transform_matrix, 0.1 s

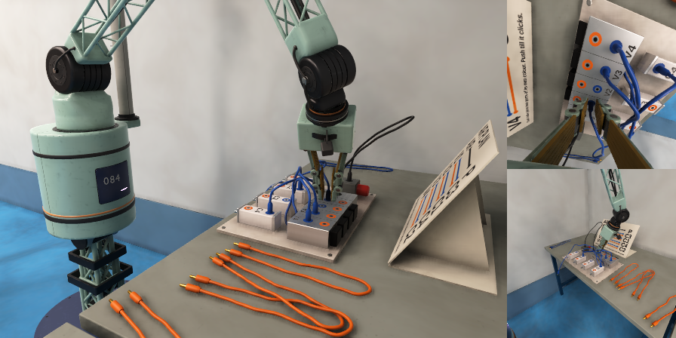R 806 126 888, -9 44 -89, -98 -20 0, 20. Base. Camera 1077 -735 1208, -48 83 -29, 87 50 0
matrix: 0.180 -0.980 -0.086 0.806 -0.874 -0.200 0.443 0.126 -0.451 -0.005 -0.893 0.888; gripper: 0.020
base: 0.000 0.000 0.000

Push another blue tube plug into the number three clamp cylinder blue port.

matrix: 0.179 -0.982 -0.060 0.807 -0.878 -0.187 0.440 0.115 -0.443 -0.026 -0.896 0.917
